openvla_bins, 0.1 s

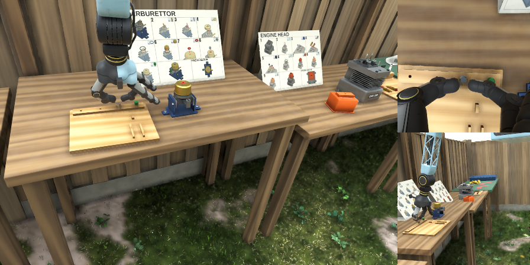R -269 -109 900, -21 57 80, 93 -14 34, 14, tips 0 -20 158, 30 124 157, 0 17 160, -30 122 159. Camera 503, 9 -81 -58

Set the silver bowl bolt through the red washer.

128 129 129 128 128 128 23 128 128 128 128 128 128 128 128 128 128 128 128
